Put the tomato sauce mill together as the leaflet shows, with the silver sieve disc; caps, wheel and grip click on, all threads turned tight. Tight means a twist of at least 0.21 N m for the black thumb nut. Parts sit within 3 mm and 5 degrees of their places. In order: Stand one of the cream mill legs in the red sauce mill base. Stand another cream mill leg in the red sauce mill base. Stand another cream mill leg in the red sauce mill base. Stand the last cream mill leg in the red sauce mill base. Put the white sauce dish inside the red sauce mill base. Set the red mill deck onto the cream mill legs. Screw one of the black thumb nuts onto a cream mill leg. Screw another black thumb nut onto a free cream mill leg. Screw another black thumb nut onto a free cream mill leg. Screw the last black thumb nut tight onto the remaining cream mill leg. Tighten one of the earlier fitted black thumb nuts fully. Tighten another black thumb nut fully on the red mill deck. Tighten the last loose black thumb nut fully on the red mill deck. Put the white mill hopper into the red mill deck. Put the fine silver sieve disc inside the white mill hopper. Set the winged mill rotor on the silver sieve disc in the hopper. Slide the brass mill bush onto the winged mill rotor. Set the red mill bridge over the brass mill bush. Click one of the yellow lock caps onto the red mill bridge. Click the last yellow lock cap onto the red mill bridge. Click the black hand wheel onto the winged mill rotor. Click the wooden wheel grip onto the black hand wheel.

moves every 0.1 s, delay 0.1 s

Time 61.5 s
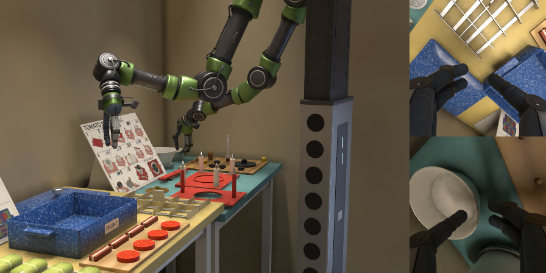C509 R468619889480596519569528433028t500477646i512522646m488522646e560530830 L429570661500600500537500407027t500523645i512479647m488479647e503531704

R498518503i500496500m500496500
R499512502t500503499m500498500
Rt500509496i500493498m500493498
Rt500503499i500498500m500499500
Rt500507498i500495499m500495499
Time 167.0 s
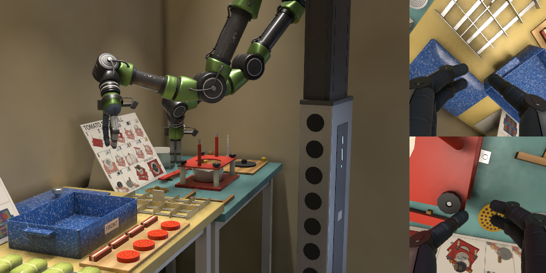C509 R472607763500600500497500400030t500478645i512525646m488525646e543518784 L429571662500600500537500407027t500523645i512479647m488479647e504531704

R521499513t500494501
R527500506t500494501
R530501497
R524499488t500502500
R516499482t500505500
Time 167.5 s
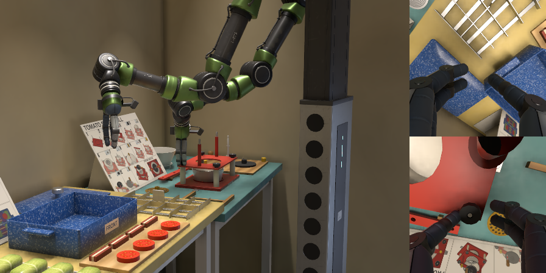C509 R479607767500600500497500400040t500468646i512525646m488525646e553525788 L429570662500600500537500407027t500523645i512479647m488479647e504531704

R506499479
R497500478t500507499
R488499481t500508499
R480498486
R474498493t500508499
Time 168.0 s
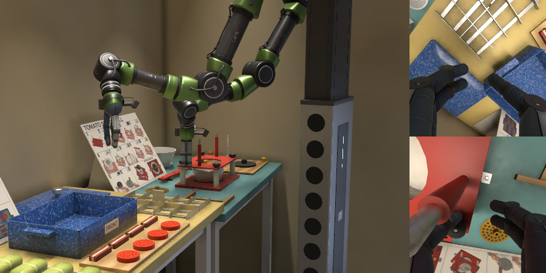C509 R481607760501600500496500400035t500473646i512525646m488525646e549522783 L429570661500600500537500407027t500523645i512479647m488479647e504531704

R474499502
R480500511t500499500
R488499517t500497500
R498498520t500496500
R507499520t500495501
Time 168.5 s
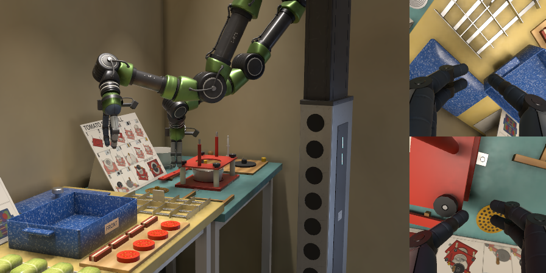C509 R472607761500600500497500400029t500479645i512525646m488525646e542516782 L428571661500600500537500407027t500523645i512479647m488479647e504531704

R514499517t500496501
R521500512t500495501
R528501505t500495501
R533501497
R527500486
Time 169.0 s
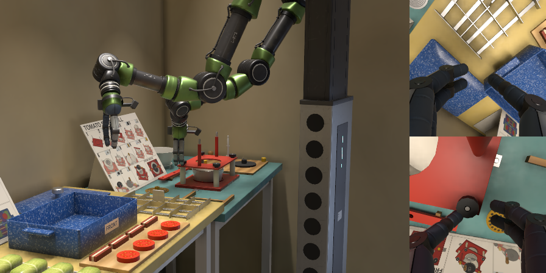C509 R477607767500600500497500400039t500469646i512525646m488525646e551525788 L428571662500600500537500407027t500523645i512479647m488479647e504531704

R519499479t500505499
R507499475t500506499
R496499475t500506499
R486500480
R479499487
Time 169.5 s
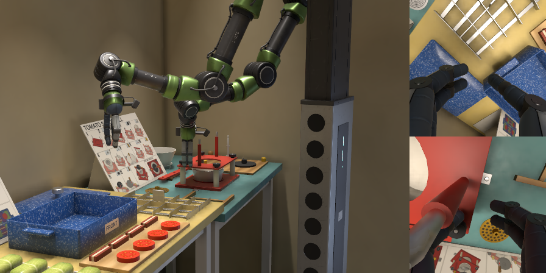C509 R482607760500600500497500400035t500473646i512525646m488525646e552524785 L429570661500600500537500407027t500523645i512479647m488479647e504531704

R476499496t500500501
R476499505t500499500
R480499513
R486499519
R495499523
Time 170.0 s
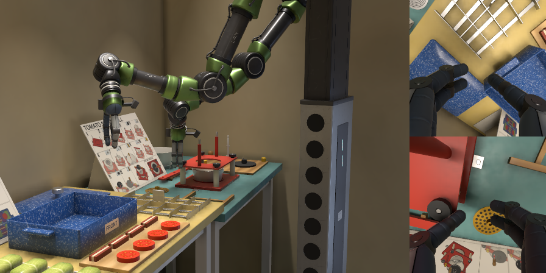C509 R473607758500600500497500400033t500474645i512525646m488525646e541515780 L429570662500600500537500407027t500523645i512479647m488479647e504531704

R505499523
R516499520
R524499514
R529499506
R533500497t500501500
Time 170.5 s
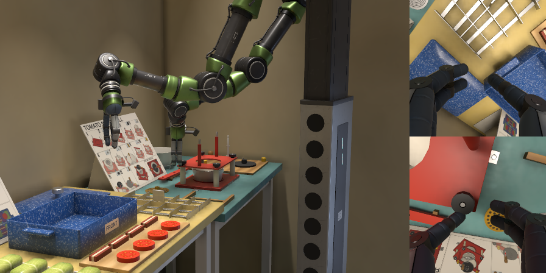C509 R474607767499600499497499400036t500471646i512525646m488525646e548523787 L429570662500600500537500407027t500523645i512479647m488479647e504531704

R528500486
R521499480t500506499
R512499482t500507499
Rt500507499
hold
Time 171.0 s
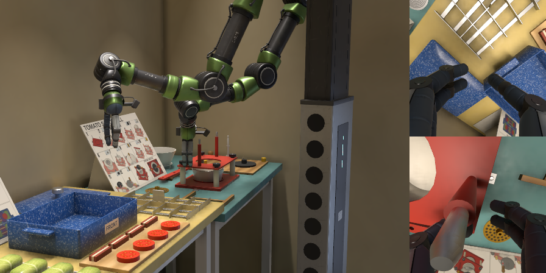C509 R483607763500600500497500400035t500473646i512525646m488525646e554526787 L429570661500600500537500407027t500523645i512479647m488479647e504531704

Rt500499500
hold
hold
hold
hold
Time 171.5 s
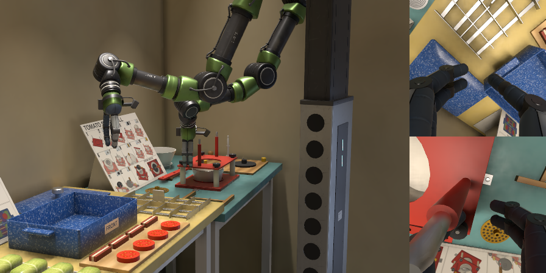C509 R483607762500600500497500400034t500474645i512525646m488525646e554526786 L429570662500600500537500407027t500523645i512479647m488479647e504531704

hold
R501499500
R502499500
hold
hold
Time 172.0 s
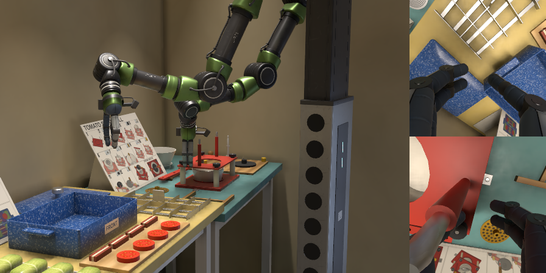C509 R483607762500600500497500400034t500474645i512525646m488525646e554526786 L429570661500600500537500407027t500523645i512479647m488479647e504531704

hold
hold
R497499493
R492499486
R485499484
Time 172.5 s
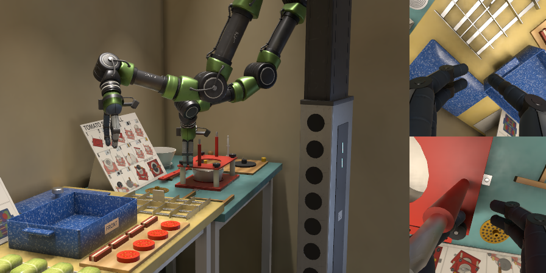C509 R482607760500600500497500400034t500474645i512525646m488525646e552524785 L429570662500600500537500407027t500523645i512479647m488479647e504531704

R479499487
R476499496
R475498504
R479499514
R486499520
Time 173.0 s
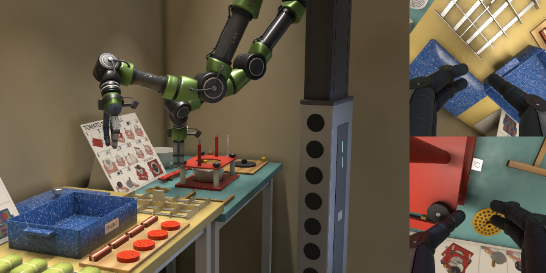C509 R473607758500600500497500400034t500474645i512525646m488525646e541515780 L429570661500600500537500407027t500523645i512479647m488479647e504531704

R496499524
R506499523
R516499520
R523499514
R529499506
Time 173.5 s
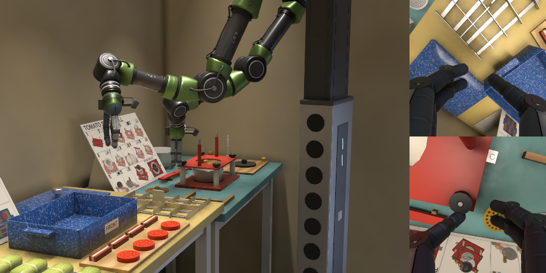C509 R473607766499600499497499400035t500472646i512525646m488525646e546521786 L429570662500600500537500407027t500523645i512479647m488479647e504531704

R533500496
R529500486t500505499
R520499478t500507499
R508499475t500508499
R496499475t500507499
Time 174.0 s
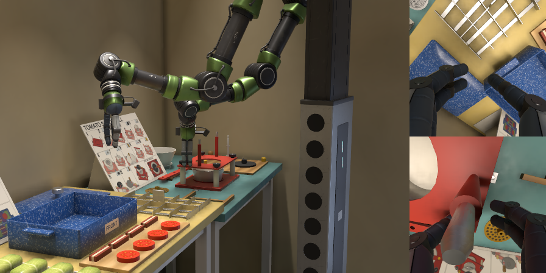C509 R483607763500600500497500400035t500472646i512525646m488525646e554526788 L429570662500600500537500407027t500523645i512479647m488479647e504531704

R486499480
R479499487t500499500
R476499496
R476499505t500497500
R480498513
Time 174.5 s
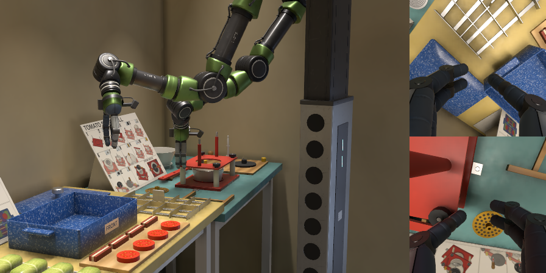C509 R476607757500600500497500400032t500475645i512525646m488525646e545518781 L429570661500600500537500407027t500523645i512479647m488479647e504531704

R486498519
R496499523
R506500523
R516500520
R523498514
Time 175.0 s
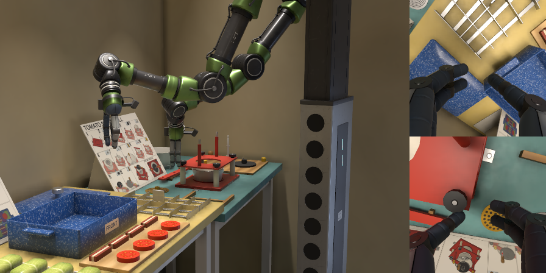C509 R472607764500600499497499400033t500474645i512525646m488525646e542517783 L429570661500600500537500407027t500523645i512479647m488479647e504531704

R530499506t500498501
R534500498
R533501487t500503500
R528501479t500507499
R511498474t500509498
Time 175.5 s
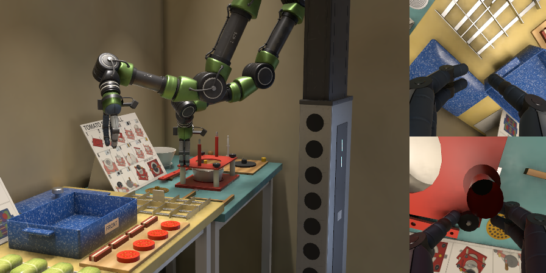C509 R481607766500600500497500400040t500468647i512525646m488525646e553526788 L429570662500600500537500407027t500523645i512479647m488479647e504531704

R497499475t500508498
R485500480t500503499
R478500487t500499500
R475499497t500498501
R476498505
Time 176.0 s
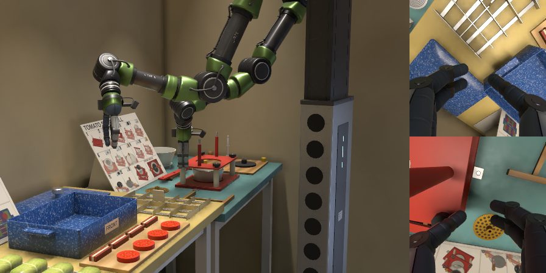C509 R477607757500600500497500400033t500475645i512525646m488525646e545518781 L428571661500600500537500407027t500523645i512479647m488479647e504531704

R481498513
R487498519
R496499523
R505499523
R516500520
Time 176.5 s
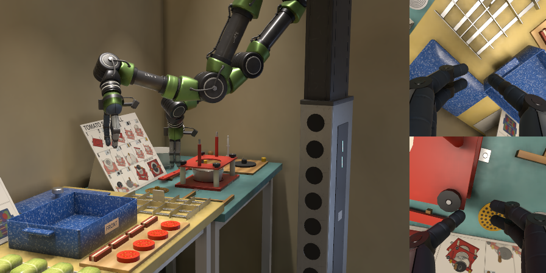C509 R471607764500600500497500400034t500474646i512525646m488525646e542517783 L429570661500600500537500407027t500523645i512479647m488479647e504531704

R523499514
R529499506
R535501501t500497500
R532501507t500496500
R527502515t500496499
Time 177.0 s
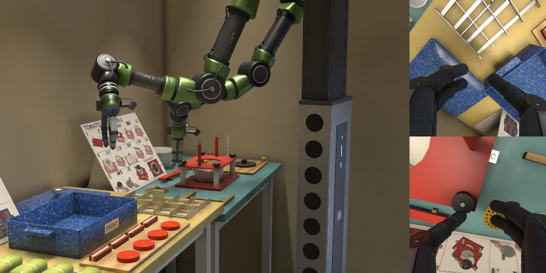C509 R473606766497600498499498400034t500474646i512525646m488525646e551525788 L427571661500600500537500407027t500523645i512479647m488479647e504531704

R520503516t500498499
R509501511t500501499
R494499504t500502500
hold
R492501500
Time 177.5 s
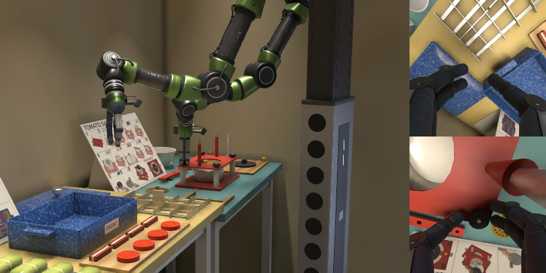C509 R479607770499600499497499400035t500472645i512525646m488525646e552525789 L431569662499600500537500407027t500523645i512479647m488479647e504531704

hold
hold
hold
hold
hold
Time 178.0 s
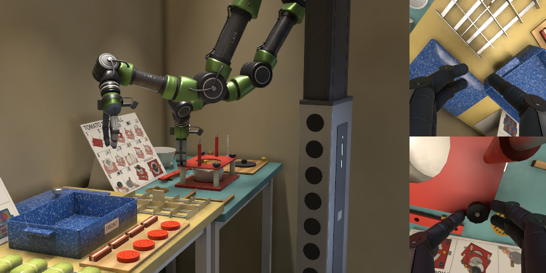C509 R477607770500600500497500400034t500473645i512525646m488525646e551525789 L429570662500600500537500407027t500523645i512479647m488479647e504531704

R502499500
hold
hold
R502499501
hold
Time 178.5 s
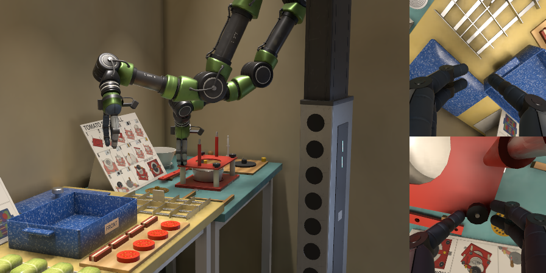C509 R477607770500600500497500400034t500473645i512525646m488525646e551525789 L429571661500600500537500407027t500523645i512479647m488479647e504531704

hold
hold
R501500501
R500500502t500503500i500496500m500497500
Rt500504500m500496500
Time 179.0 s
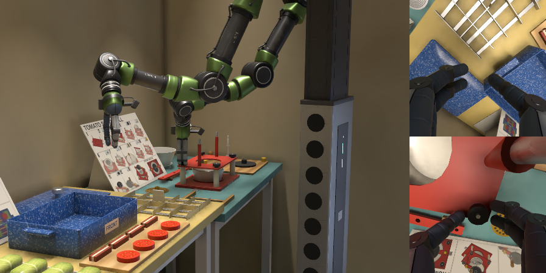C509 R477607770500600500497500400034t500474645i512525646m488524646e551525789 L429570661500600500537500407027t500523645i512479647m488479647e504531704

Rt500504500i500496500
Rt500504500i500496500m500496500
Rt500504500i500496500m500496500
Rt500504500i500496500m500496500
Rt500499500i500499500m500501500
Rt500511496i500491497m500492497
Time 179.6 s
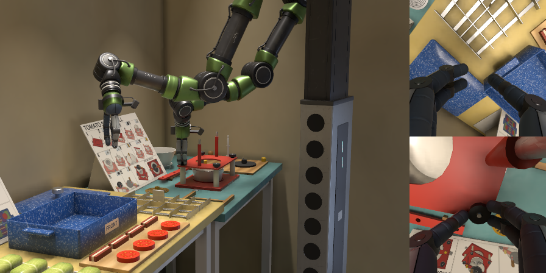C509 R477607770500600500497500400024t500479645i512520647m488520646e551525789 L429570661500600500537500407027t500523645i512479647m488479647e504531704

Rt500523489i500482493m500483493
Rt500531483i500475489m500475489
R502499500500504500500
R502498500500522500500t500529485i500475489
R502498500500543500500
R502498500500559500500
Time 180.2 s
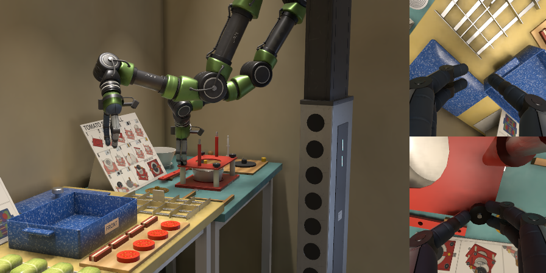C509 R477607771500600499485499401019t500482644i512518646m488518645e550524789 L429570662500600500537500407027t500523645i512479647m488479647e504531704

R502498500501563500500i500478490
R501498501501548500500
R500497502501529499500i500482491m500475489
hold
hold
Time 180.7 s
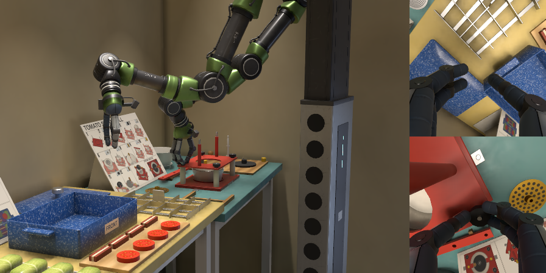C509 R478607770501600500429500429017t500482644i512514645m488519646e539516788 L429570661500600500537500407027t500523645i512479647m488479647e504531704

hold
hold
R499498502500525501500
R500498502500544501500
R499498503501543501500
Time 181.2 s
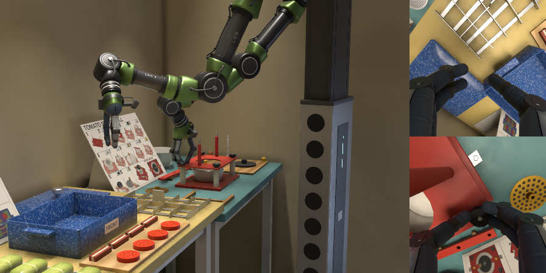C509 R478607770501600499422500438017t500483643i512513644m488520646e538516788 L429570661500600500537500407027t500523645i512479647m488479647e504531704

R498497505501528500500i500483492m500474489
R498497506
hold
hold
hold
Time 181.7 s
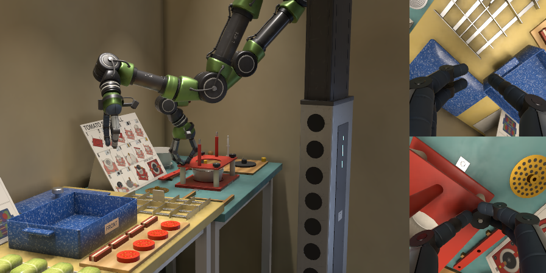C509 R479607769501600499407500464013t500485643i512509643m488521646e535514790 L429570661500600500537500407027t500523645i512479647m488479647e504531704

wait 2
Rt500514494i500493497m500486496
Rt500499500i500499500m500499500
Rt500498500i500501500m500501500
Rt500497500i500502500m500502500
Rt500497500i500504499m500503500
Rt500493501i500513500m500506500
Rt500493501i500517501m500506500
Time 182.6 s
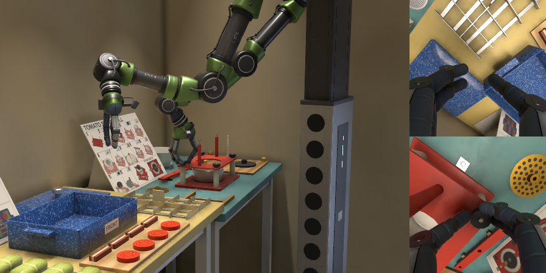C509 R479607769501600499407501464020t500481643i512511644m488525646e535514790 L429570661500600500537500407027t500523645i512479647m488479647e504531704

Rt500493502i500520502m500503500
Ri500521503m500499500
Ri500522503
Ri500505501
Rt500499500i500496500
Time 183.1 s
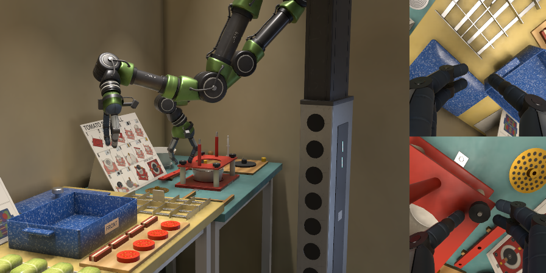C509 R477607771501600500406500465041t500473645i512535647m488528647e535514790 L428570662500600500537500407027t500523645i512479647m488479647e503531704

R503499499500492500500i500492500
R502499499500477501500
R501499500500463501500
R501499500500454500500
R501499500500451500500
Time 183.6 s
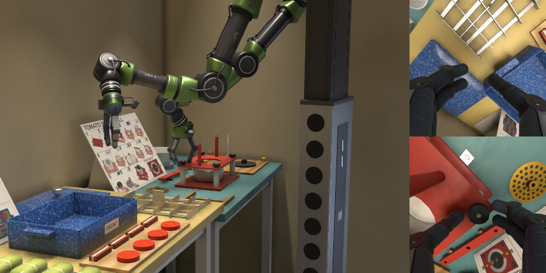C509 R477607770500600500418500443038t500472645i512527647m488527647e536515789 L429570661500600500537500407027t500523645i512479647m488479647e504531704

R501499500500450500500
R502499500501458500500
R502499501501473500500
hold
hold
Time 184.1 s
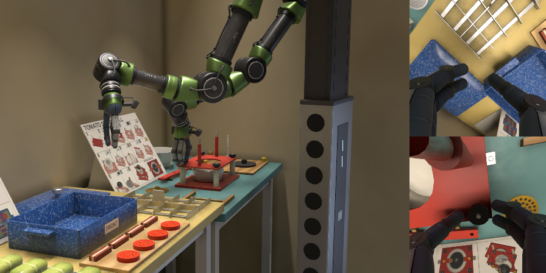C509 R477607770500600500462500407038t500472645i512527647m488527647e544520788 L429570661500600500537500407027t500523645i512479647m488479647e504531704

hold
hold
R502499500
hold
R502499500t500502500i500498500m500499500
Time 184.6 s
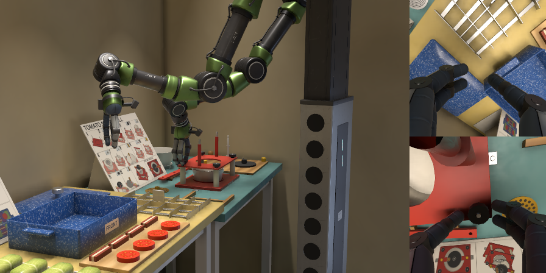C509 R477607770500600500463500407038t500472645i512527647m488527647e544520788 L429570662500600500537500407027t500523645i512479647m488479647e504531704

R500499501t500507498i500495499m500495499
Rt500505500i500495500m500495500
Rt500504500i500495500
Rt500503501i500496500m500496500
Rt500504500i500496500m500496500
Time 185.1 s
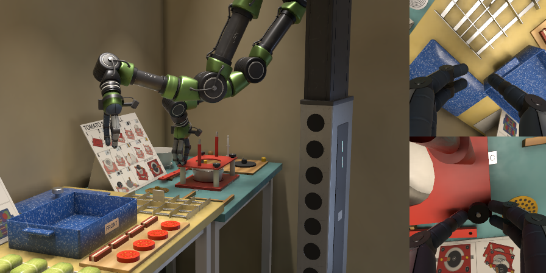C509 R477607770500600500463500407028t500478645i512522646m488523646e544520787 L429570662500600500537500407027t500523645i512479647m488479647e504531704

Rt500504500i500496500m500496500
Rt500499500i500496500m500496500
R501499500i500501500m500496500
Rt500501500i500499500m500500501
Rt500515495i500490497m500492497
Rt500525489i500482493m500485493
